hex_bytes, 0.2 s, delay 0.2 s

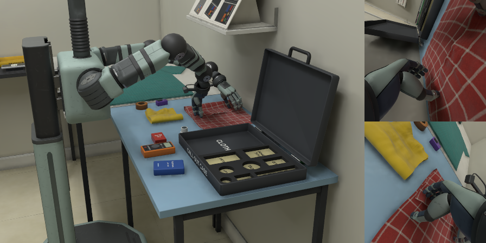R 54 660 1745, 10 98 -19, -27 21 94, 54, tips 13 6 105, 18 73 105, 4 73 105, -11 73 102. L 206 661 1825, 36 93 -5, -41 21 89, 54, tips 12 -6 105, 18 -72 106, 3 -73 106, -11 -74 102. Base. Camera 1484, -1 37 93, 100 2 0

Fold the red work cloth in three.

7ED7C08107E480D7FF53980080080080080080080080080080080080080E7A5812800800800558800800800800800800800800800800800800800800800
